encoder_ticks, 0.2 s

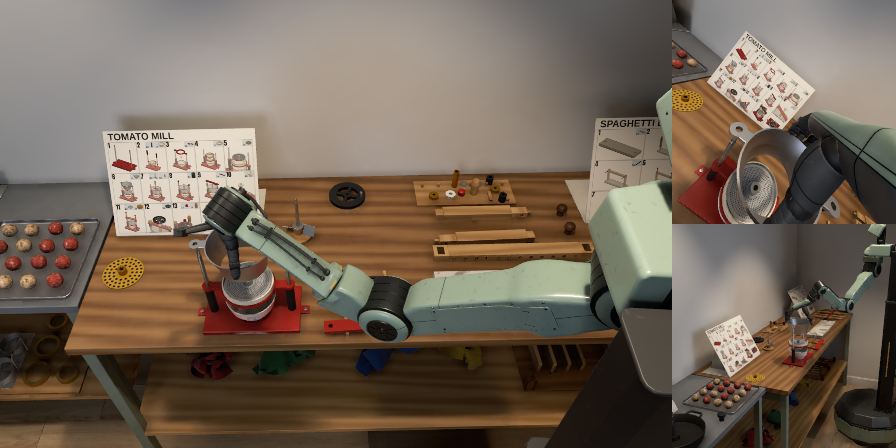R joints -75 53 72 -35 -103 51, 370 669 1055, 2 1 -100, 99 17 2, 115, tips 20 -28 140, 28 138 142, 5 138 143, -16 133 142. Torso joints 623. Base. Camera -423 375 1948, 70 7 -72, 8 -100 -2
1193,2646,2865,1645,875,2623,115,20,-28,140,28,138,142,5,138,143,-16,133,142,623,0,0,2048

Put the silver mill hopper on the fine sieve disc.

1193,2630,2877,1644,888,2630,115,17,-18,143,26,116,149,5,130,145,-16,129,143,623,0,0,2048
